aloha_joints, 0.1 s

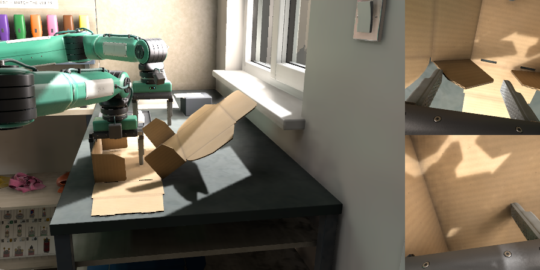R joints 94 32 -97 99 91 -83 -23, 589 -114 13, 2 0 -100, 100 0 2, 109. L joints 97 12 -93 68 96 -91 -34, 690 18 85, 0 0 -100, -100 -1 0, 86. Torso joints 480. Base. Camera 635 -1148 394, 17 94 -29, 99 -17 1
[1.685, 0.206, -1.620, 1.178, 1.681, -1.587, -0.592, 0.79, 1.633, 0.556, -1.700, 1.726, 1.588, -1.456, -0.405, 1.00, 0.480, 0.000, 0.000, 0.000]

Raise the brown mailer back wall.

[1.684, 0.220, -1.593, 1.211, 1.740, -1.650, -0.576, 0.78, 1.607, 0.547, -1.712, 1.697, 1.595, -1.447, -0.429, 1.00, 0.479, 0.000, 0.000, 0.000]
